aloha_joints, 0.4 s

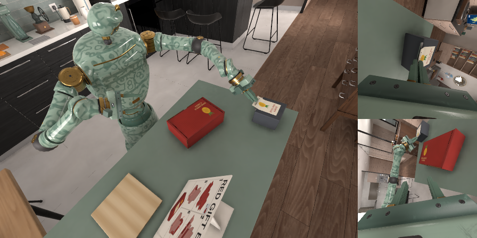R joints 65 55 -32 128 115 -62 -117, 485 -102 217, 30 89 -36, 40 -46 -79, 50. L joints 97 40 -81 69 64 -64 -23, 795 338 93, 76 14 -64, 63 10 77, 2. Torso joints 195. Base. Camera 1008 -285 674, -53 38 -76, 69 71 -12
[1.697, 0.698, -1.410, 1.204, 1.111, -1.111, -0.402, 0.02, 1.131, 0.961, -0.564, 2.240, 2.005, -1.080, -2.041, 0.45, 0.195, 0.000, 0.000, 0.000]

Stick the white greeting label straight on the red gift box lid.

[1.717, 0.680, -1.403, 1.168, 1.152, -1.130, -0.441, 0.03, 1.132, 0.961, -0.564, 2.239, 2.005, -1.080, -2.041, 0.45, 0.195, 0.000, 0.000, 0.000]
